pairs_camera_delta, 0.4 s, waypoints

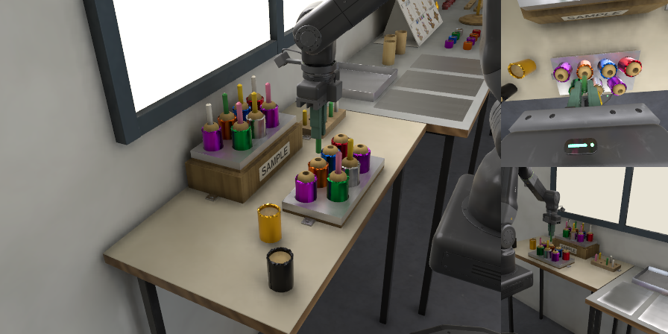R 144 -76 1010, 6 86 50, 52 -46 72, 11. Base. Camera 607, -7 -86 -50

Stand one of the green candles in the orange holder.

position x=+1 y=+6 z=+5 rotation rx=+0.1 ry=+0.2 rz=+0.2 grip=-4 | base forward=+0 left=+0 turn_left=+0.0
